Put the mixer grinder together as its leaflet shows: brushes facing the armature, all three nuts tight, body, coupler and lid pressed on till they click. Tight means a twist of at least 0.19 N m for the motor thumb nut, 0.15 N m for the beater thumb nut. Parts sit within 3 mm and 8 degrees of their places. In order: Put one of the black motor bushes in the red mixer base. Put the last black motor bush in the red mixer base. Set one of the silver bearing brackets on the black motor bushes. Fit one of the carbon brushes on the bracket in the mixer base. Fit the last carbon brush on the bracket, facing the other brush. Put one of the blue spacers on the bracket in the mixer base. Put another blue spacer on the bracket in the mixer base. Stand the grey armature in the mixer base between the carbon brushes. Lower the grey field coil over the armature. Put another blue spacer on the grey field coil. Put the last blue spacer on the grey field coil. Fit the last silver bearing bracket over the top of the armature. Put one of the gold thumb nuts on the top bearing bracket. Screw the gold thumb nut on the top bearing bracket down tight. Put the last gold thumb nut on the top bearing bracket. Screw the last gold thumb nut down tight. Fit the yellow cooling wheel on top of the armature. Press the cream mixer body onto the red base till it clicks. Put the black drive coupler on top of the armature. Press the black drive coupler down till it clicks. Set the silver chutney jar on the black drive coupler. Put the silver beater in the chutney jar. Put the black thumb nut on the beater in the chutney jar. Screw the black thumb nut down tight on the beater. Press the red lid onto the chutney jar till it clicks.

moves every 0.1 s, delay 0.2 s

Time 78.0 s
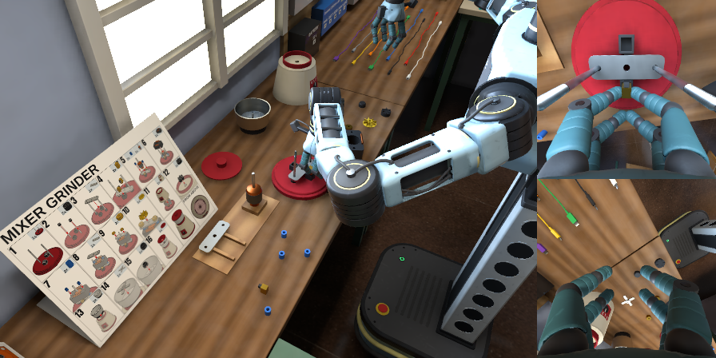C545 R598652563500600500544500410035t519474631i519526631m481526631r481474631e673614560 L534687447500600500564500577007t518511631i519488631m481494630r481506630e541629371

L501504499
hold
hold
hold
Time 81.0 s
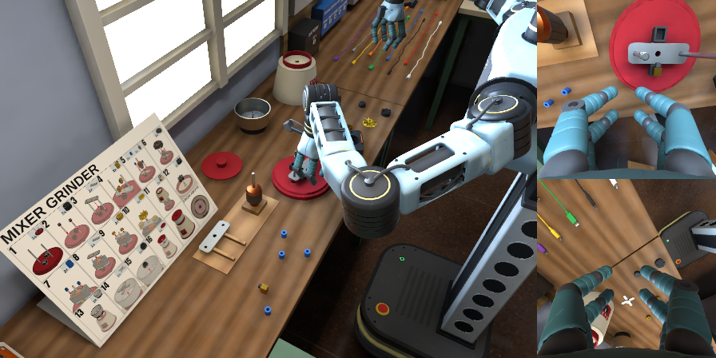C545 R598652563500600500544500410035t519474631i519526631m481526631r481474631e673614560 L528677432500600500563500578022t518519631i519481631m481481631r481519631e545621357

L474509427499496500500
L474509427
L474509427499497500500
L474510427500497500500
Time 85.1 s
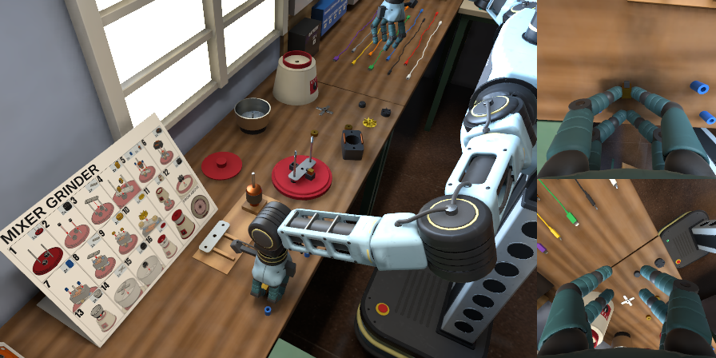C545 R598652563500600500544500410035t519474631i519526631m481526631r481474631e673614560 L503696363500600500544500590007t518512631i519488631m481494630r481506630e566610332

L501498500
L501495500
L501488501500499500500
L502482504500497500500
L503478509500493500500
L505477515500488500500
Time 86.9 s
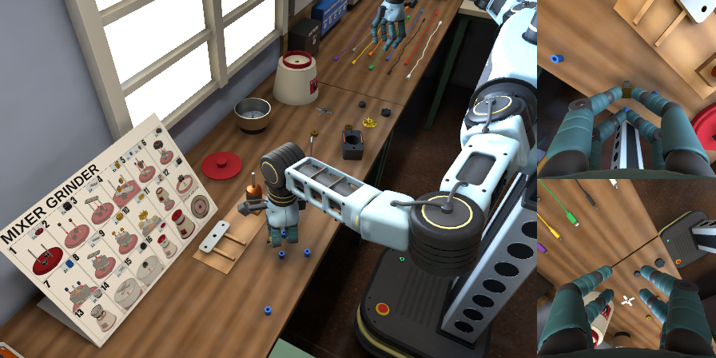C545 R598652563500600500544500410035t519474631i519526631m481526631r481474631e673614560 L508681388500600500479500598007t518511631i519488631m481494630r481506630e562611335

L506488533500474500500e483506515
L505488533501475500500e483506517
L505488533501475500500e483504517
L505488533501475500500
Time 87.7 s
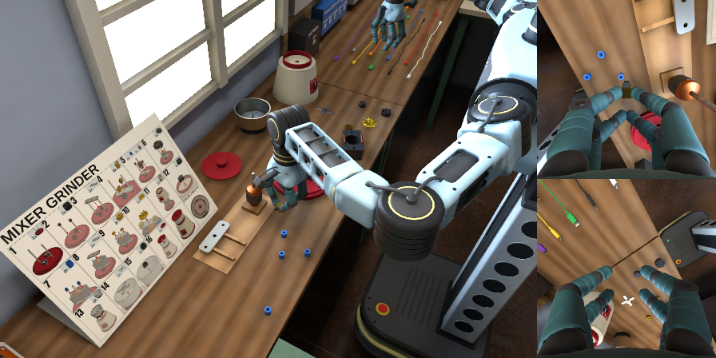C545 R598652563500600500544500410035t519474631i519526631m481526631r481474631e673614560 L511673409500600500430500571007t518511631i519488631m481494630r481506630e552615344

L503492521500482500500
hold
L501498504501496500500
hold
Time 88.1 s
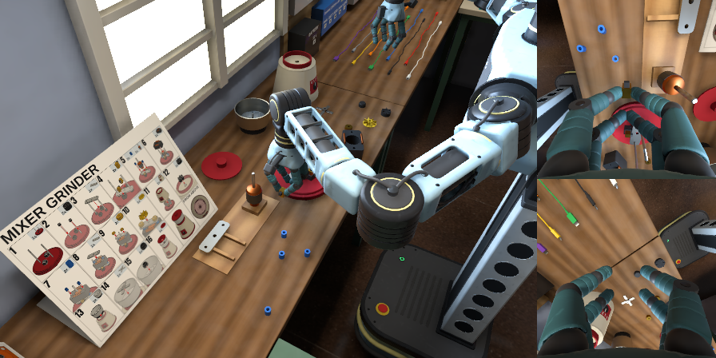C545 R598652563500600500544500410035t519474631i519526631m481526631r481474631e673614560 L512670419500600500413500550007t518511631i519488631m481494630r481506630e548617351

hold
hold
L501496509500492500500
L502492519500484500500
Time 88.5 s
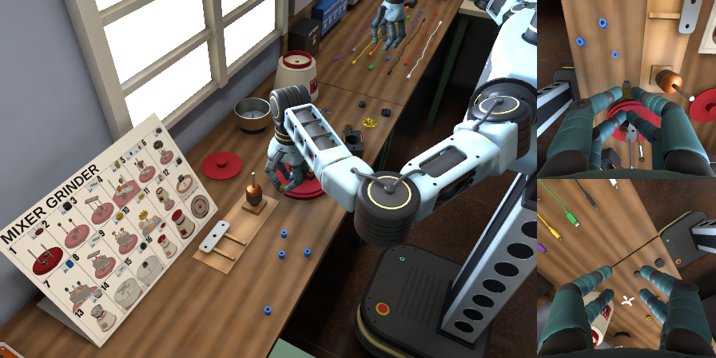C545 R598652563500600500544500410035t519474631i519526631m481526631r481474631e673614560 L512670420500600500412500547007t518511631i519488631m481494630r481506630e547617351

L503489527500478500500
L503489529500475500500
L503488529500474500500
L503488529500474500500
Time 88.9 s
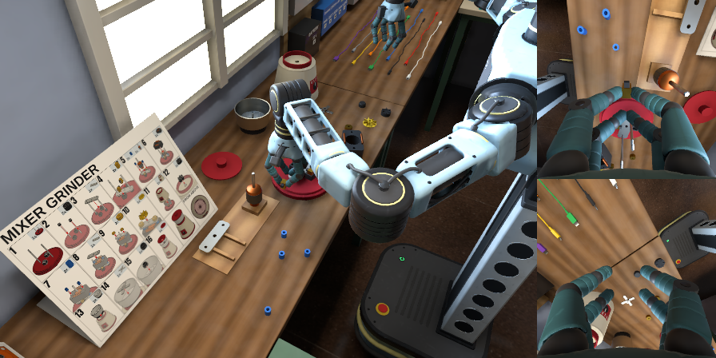C545 R598652563500600500544500410035t519474631i519526631m481526631r481474631e673614560 L512668424500600500406500535007t518511631i519488631m481494630r481506630e545618355

L503488528500474500500
L503488528500474500500
L503488528500474501500
L503488528500475501500i500515493
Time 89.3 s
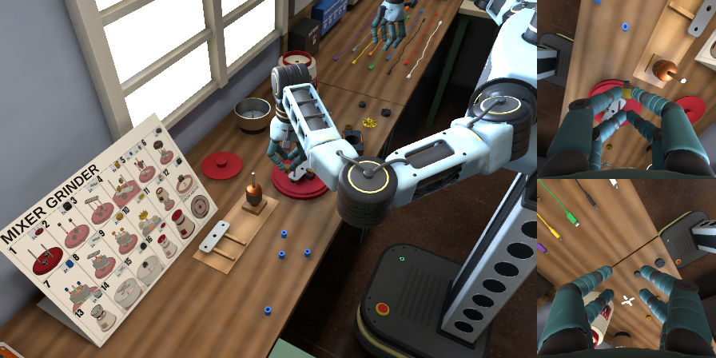C545 R598652563500600500544500410035t519474631i519526631m481526631r481474631e673614560 L513664434500600500400500507007t518511631i519488631m481494630r481506630e541619363

L503489527501475501500
L503490526501474500500
L503492526501474500500
L504495526500474500500
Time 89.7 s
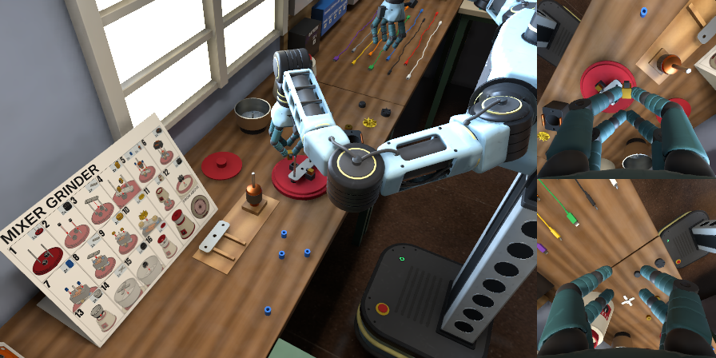C545 R598652563500600500544500410035t519474631i519526631m481526631r481474631e673614560 L514661443500600500402500479007t518511631i519488631m481494630r481506630e538619371

L504500526500474500500
L504505525500474500500
L504516524501475500500
L504526522501476500500
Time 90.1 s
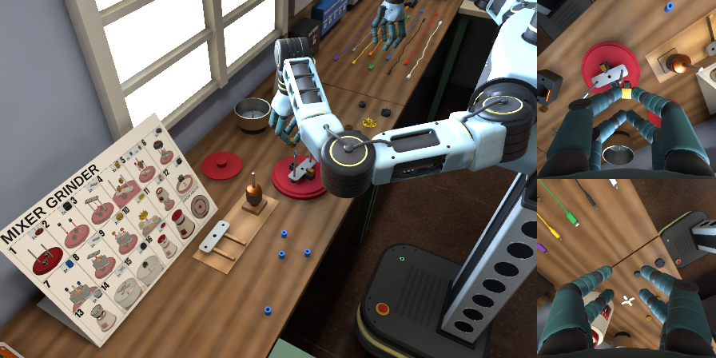C545 R598652563500600500544500410035t519474631i519526631m481526631r481474631e673614560 L515659452500600500412500452007t518511631i519489631m481494630r481506630e536619379

L504539519501479501500e501513517
L503546515500483501500
L502547510500489501500
L502543505501493500500
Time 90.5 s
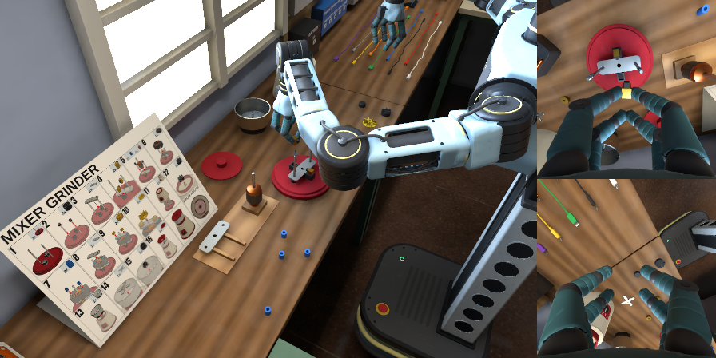C545 R598652563500600500544500410035t519474631i519526631m481526631r481474631e673614560 L516666459500600500428500431007t518511631i519489631m481494630r481506630e536622386

L501532502501497500500
L501522500
L501512499
hold
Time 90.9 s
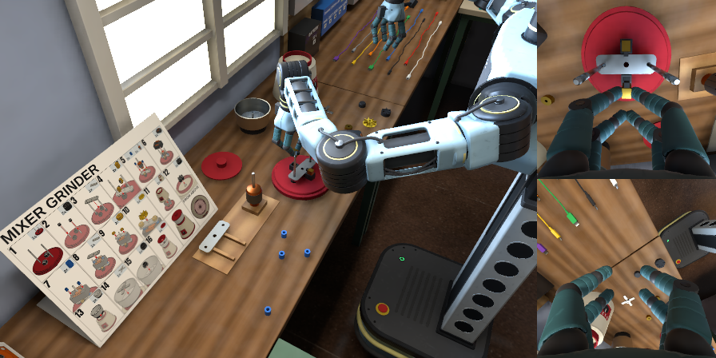C545 R598652563500600500544500410035t519474631i519526631m481526631r481474631e673614560 L516680462500600500436500423007t518511631i519489631m481494630r481506630e537627388

hold
hold
hold
hold
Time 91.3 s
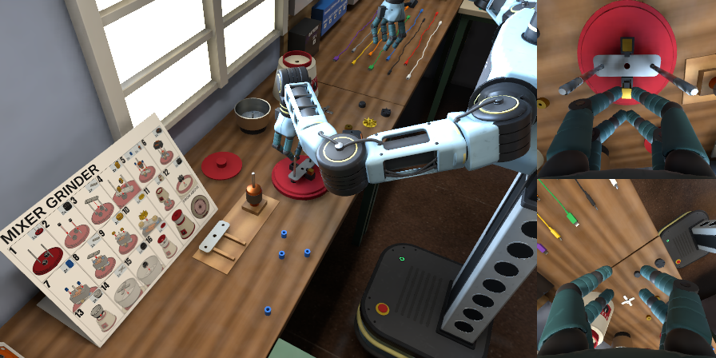C545 R598652563500600500544500410035t519474631i519526631m481526631r481474631e673614560 L516683462500600500436500423007t518511631i519489631m481494630r481506630e537628388

hold
L500499498
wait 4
L500501499500499500500
L500502498500498500500
L499504498500497500500
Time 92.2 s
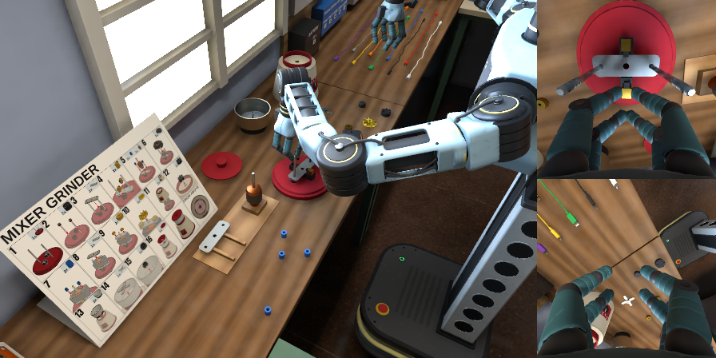C545 R598652563500600500544500410035t519474631i519526631m481526631r481474631e673614560 L516683462500600500436500423007t518511631i519489631m481494630r481506630e537628388

L499506498500496500500
L499507498
L500507498
L500507498500499500500
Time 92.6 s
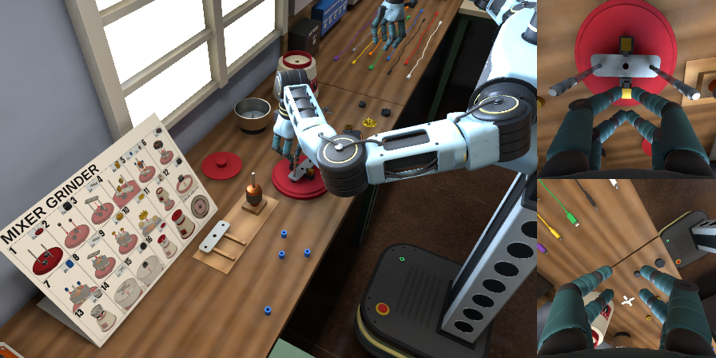C545 R598652563500600500544500410035t519474631i519526631m481526631r481474631e673614560 L516684462500600500438500421007t518511631i519489631m481494630r481506630e538628388

L500507499
L501507499
L501507499
L500499499
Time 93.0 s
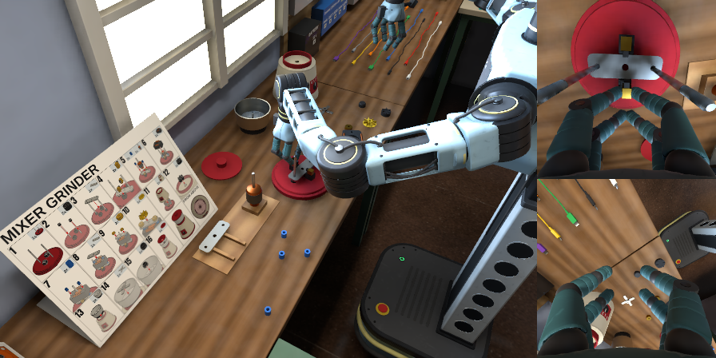C545 R598652563500600500544500410035t519474631i519526631m481526631r481474631e673614560 L515687462500600500439500420007t518511631i519489631m481494630r481506630e538629388

L500499499
hold
hold
hold
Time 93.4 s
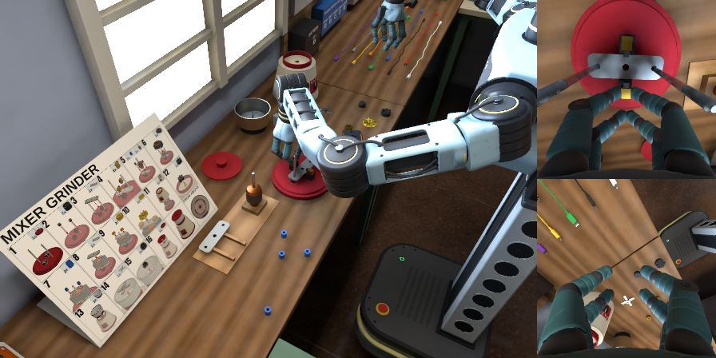C545 R598652563500600500544500410035t519474631i519526631m481526631r481474631e673614560 L515687462500600500439500420007t518511630i519488631m481494630r481506630e538629389

hold
L501498498
L501497498
L500495499
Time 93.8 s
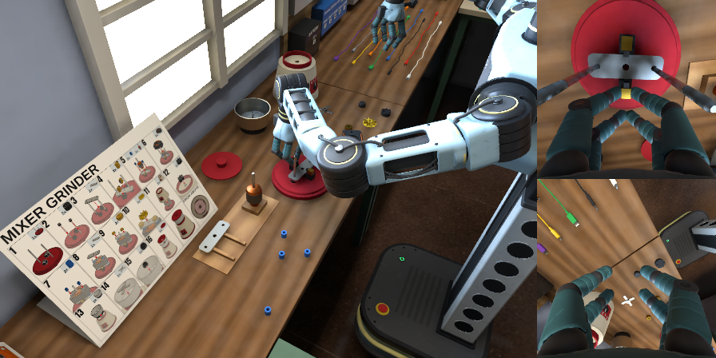C545 R598652563500600500544500410035t519474631i519526631m481526631r481474631e673614560 L515687462500600500440500420007t518511631i519488631m481494630r481506630e538629388

L500492499
L501491499
L501491499
L501492499
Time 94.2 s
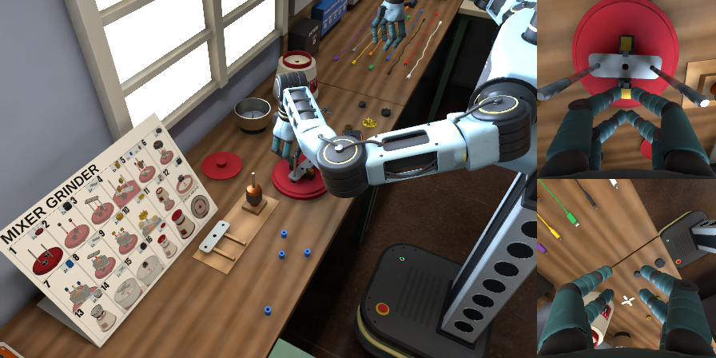C545 R598652563500600500544500410035t519474631i519526631m481526631r481474631e673614560 L515685461500600500440500420007t518511631i519488631m481494630r481506630e538629388

L500494499
Lt500492497i500516493
hold
hold
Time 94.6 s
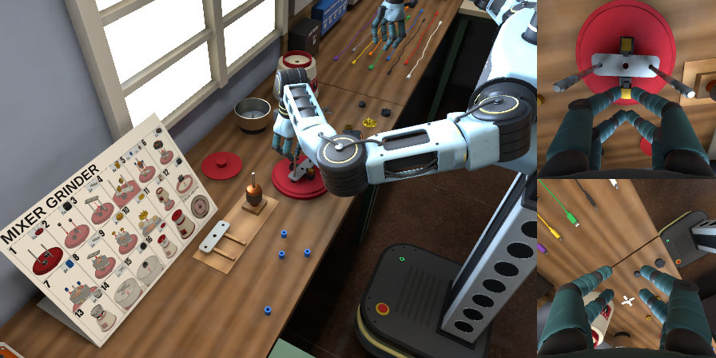C545 R598652563500600500544500410035t519474631i519526631m481526631r481474631e673614560 L515683461500600500439500420007t518511631i519488631m481494630r481506630e537628388

L502499498
L504499498
L505499496
L506500496
L506500496
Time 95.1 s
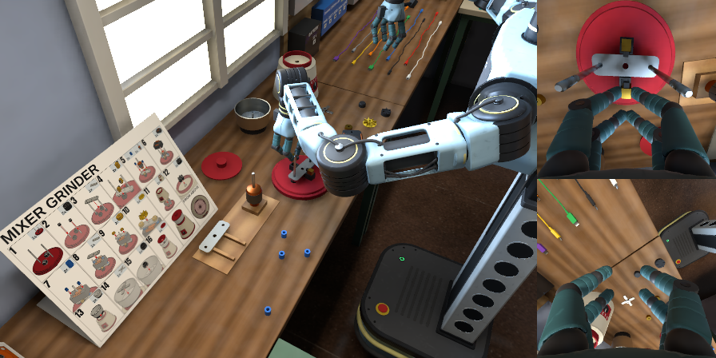C545 R598652563500600500544500410035t519474631i519526631m481526631r481474631e673614560 L516683461500600500440500420007t518511631i519488631m481494630r481506630e537628388

L506500496
hold
hold
hold
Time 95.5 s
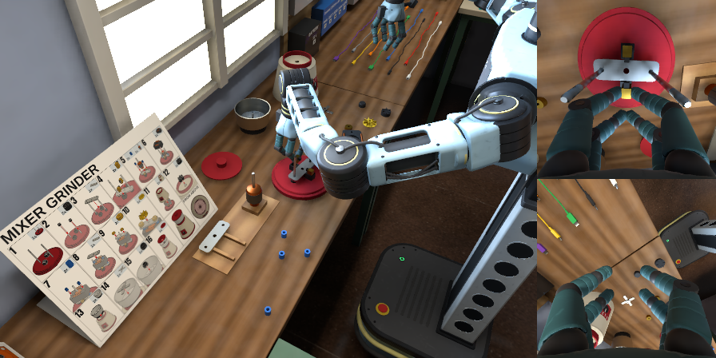C545 R598652563500600500544500410035t519474631i519526631m481526631r481474631e673614560 L517683460500600500439500420007t518511631i519488631m481494630r481506630e538628386

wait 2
L500500500501501500500
L500501501
L499502502
L498503503500501500500
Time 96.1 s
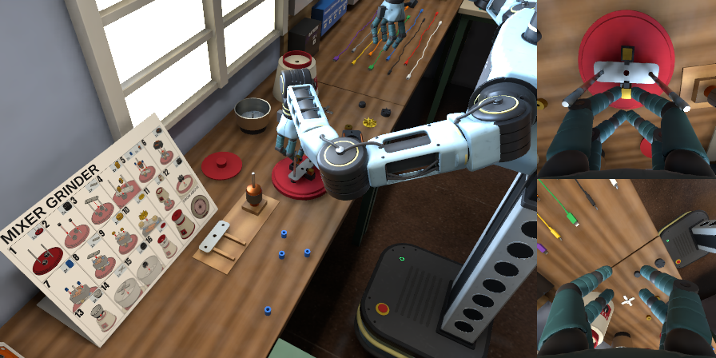C545 R598652563500600500544500410035t519474631i519526631m481526631r481474631e673614560 L518683460500600500439500420007t518511631i519488631m481494630r481506630e538628386

L497504503500502500500
L497505503
L498505502
L499506502500501500500
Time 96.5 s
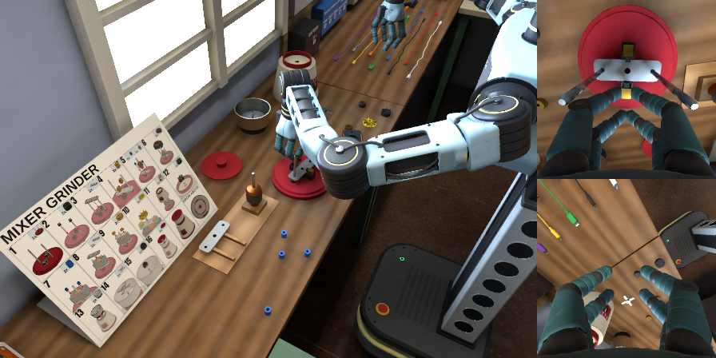C545 R598652563500600500544500410035t519474631i519526631m481526631r481474631e673614560 L517684461500600500438500421007t518511631i519488631m481494630r481506630e538629387

L500506500
L500507500
L500507499
L500507499
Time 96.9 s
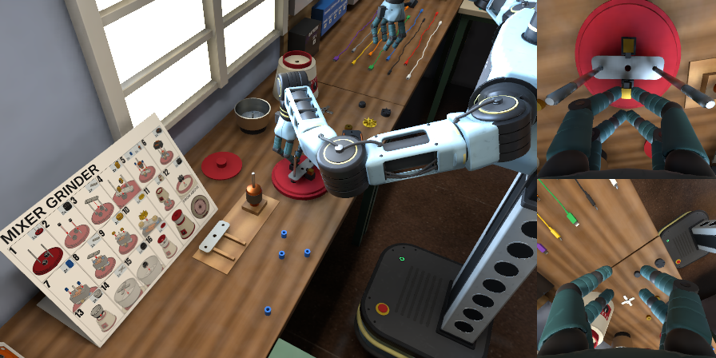C545 R598652563500600500544500410035t519474631i519526631m481526631r481474631e673614560 L516686462500600500437500422007t518511631i519488631m481494630r481506630e538629388

L500506498
L500504498
hold
L500501499
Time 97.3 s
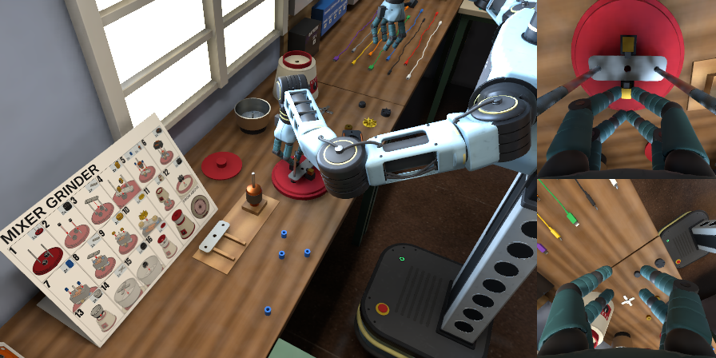C545 R598652563500600500544500410035t519474631i519526631m481526631r481474631e673614560 L516688462500600500437500422007t518511631i519488631m481494630r481506630e538630389

hold
hold
hold
Lt500494498i500512495m500508496r500492496
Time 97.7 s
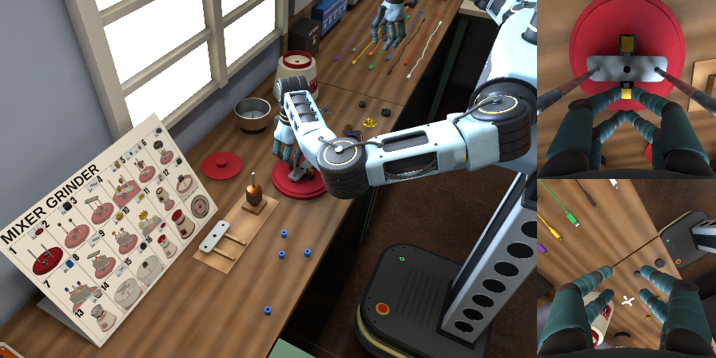C545 R598652563500600500544500410035t519474631i519526631m481526631r481474631e673614560 L516689462500600500437500422007t518511631i519488631m481494630r481506630e538630389

Lt500498500i500504499m500503499r500497499
Lt500501500i500499500m500499500r500501500
Lt500503500i500497500m500497500r500503500
Lt500505500i500495500m500495500r500505500
Lt500507499i500493499m500490500r500509500
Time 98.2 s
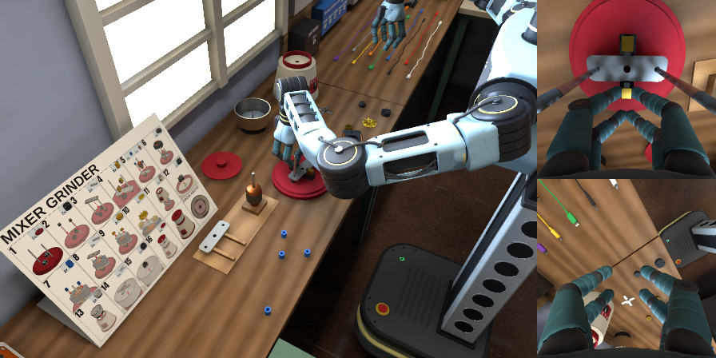C545 R598652563500600500544500410035t519474631i519526631m481526631r481474631e673614560 L516689462500600500437500422009t518512631i519487632m481493631r481507630e538630389

Lt500504500i500496500r500509501
Lt500501500
Lm500496500
Lr500502500
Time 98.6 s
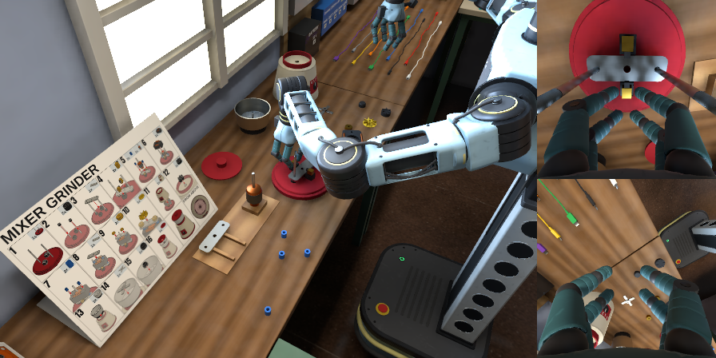C545 R598652563500600500544500410035t519474631i519526631m481526631r481474631e673614560 L516689462500600500437500422021t518519631i519482631m481486631r481514630e538630389

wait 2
L501496499
L501491499
L501481499
L500470498
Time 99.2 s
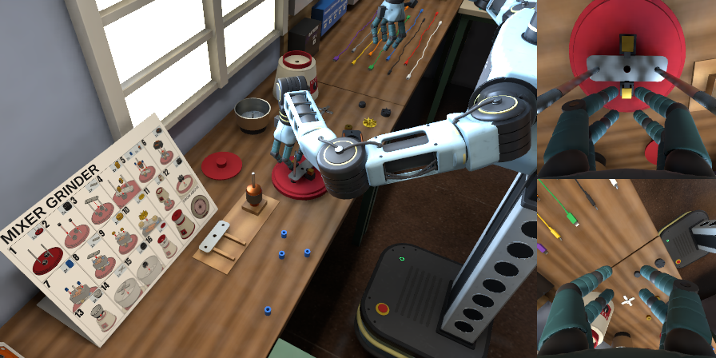C545 R598652563500600500544500410035t519474631i519526631m481526631r481474631e673614560 L516689462500600500437500422020t518518631i519481632m481482631r481518631e538630389

L500457496500501500500
L499448492500503500500t500502500i500499499m500498500r500502500
L499446483500506500500
L498451471500509500500i500499500
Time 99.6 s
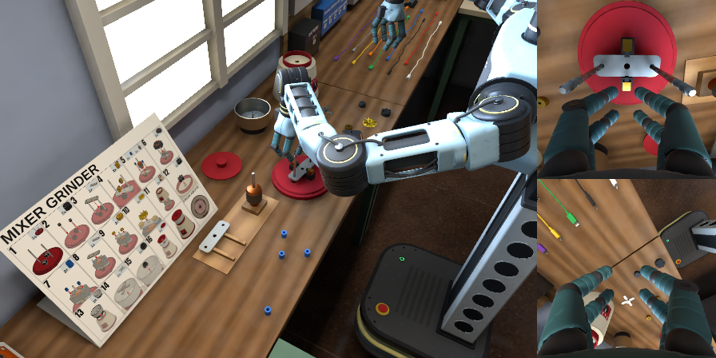C545 R598652563500600500544500410035t519474631i519526631m481526631r481474631e673614560 L516681462500600500437500422020t518518631i519481632m481482631r481518631e537627388

L496463457500513500500i500499500
L493476446500517500500
L492495438499520500500
L492511435499521500500
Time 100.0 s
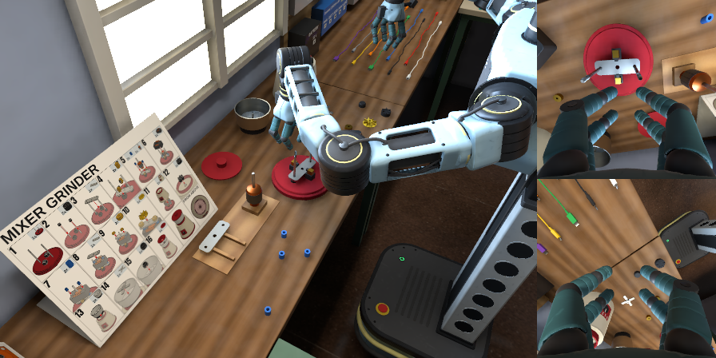C545 R598652563500600500544500410035t519474631i519526631m481526631r481474631e673614560 L515665455500600501431500428023t518520631i519480631m481480631r481520631e536621381

L493527436499521500500
L494538439499520499500
L495545442499519499500
L495548444499518500500
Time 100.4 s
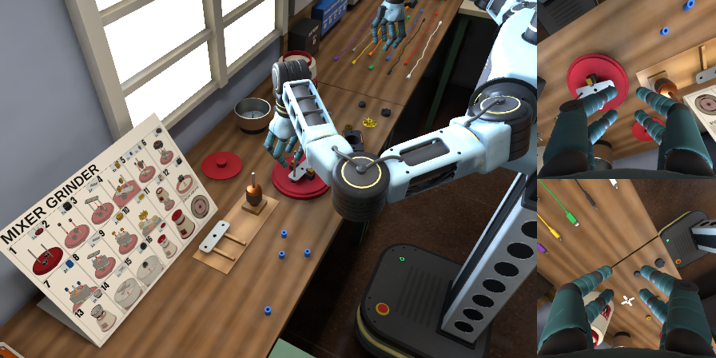C545 R598652563500600500544500410035t519474631i519526631m481526631r481474631e673614560 L513666435499600501417500445023t518520631i519480631m481480631r481520631e541620364

L495546449500516500500
L496542455500514500500
L497533466500511500500
L498523476500508501500
